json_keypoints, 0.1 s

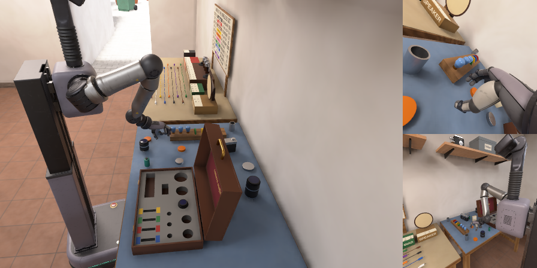R 384 -65 58, 23 5 -97, 97 -3 23, 48, tips 12 9 104, 20 70 105, 5 70 105, -8 34 55. Base. Camera 153 -1141 803, 32 77 -56, 93 -36 4
{"arm": {"points": [356.9, -71.0, 174.6, 351.5, -63.8, 50.2, 417.3, -65.9, 65.7], "thumb": [12.3, 9.3, 104.3], "index": [20.2, 69.6, 105.4], "middle": [5.3, 69.5, 105.1], "ring": [-8.5, 33.6, 55.5]}, "base": [0.0, 0.0, 0.000]}

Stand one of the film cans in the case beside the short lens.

{"arm": {"points": [356.4, -4.1, 195.0, 339.3, 0.4, 71.6, 405.9, -0.9, 80.7], "thumb": [12.2, 9.4, 104.4], "index": [19.4, 70.1, 105.6], "middle": [5.3, 69.7, 105.1], "ring": [-8.5, 33.6, 55.6]}, "base": [0.1, -0.1, 0.001]}
